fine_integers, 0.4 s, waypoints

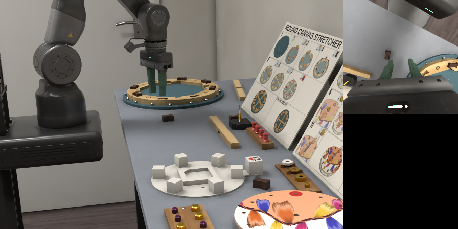R 350 25 87, -1 1 -100, -48 88 1, 42. Base. Camera 161 -1666 488, 13 95 -27, 99 -15 -5
35039,2457,8651,7779,-30402,-177,4195,0,0,0

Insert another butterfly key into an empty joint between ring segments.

38388,-12066,8958,8857,-30169,-1,4195,-10,-5,-3
